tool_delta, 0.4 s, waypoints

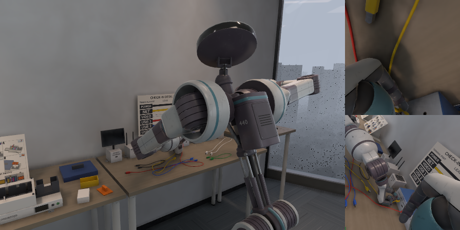R 364 337 1651, -18 98 7, -98 -18 7, 9, tips 22 37 153, 23 79 155, 9 54 93. L 2 584 1729, -39 13 91, -38 -92 -3, 0, tips 16 -48 152, 25 -71 156, 9 -56 79. Base. Camera 1425, 0 18 98, 100 0 0

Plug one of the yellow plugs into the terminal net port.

R498501502500500500501t500500500i500501500m500500499 L499506512510505504500t509470488i505533485m500500500 B500500500
